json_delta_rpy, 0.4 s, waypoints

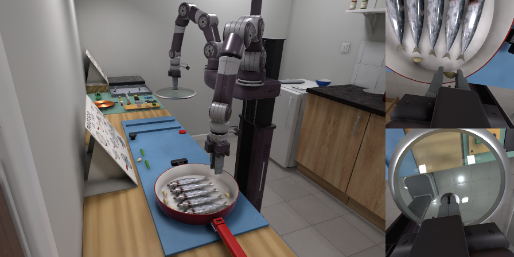R 216 -461 171, 0 0 -100, 0 -100 0, 5. L 346 445 80, 0 -1 -100, -1 -100 1, 30. Base. Camera 731 1153 577, -35 -85 -39, -93 37 2

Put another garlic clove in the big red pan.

{"right": {"position": {"x": -0.1, "y": -0.6, "z": 2.0}, "rotation": {"roll": 0.0, "pitch": 0.3, "yaw": -0.6}, "grip": 0.00}, "left": {"position": {"x": 0.8, "y": 11.7, "z": -35.0}, "rotation": {"roll": 0.9, "pitch": 0.0, "yaw": 0.2}, "grip": 0.29}}
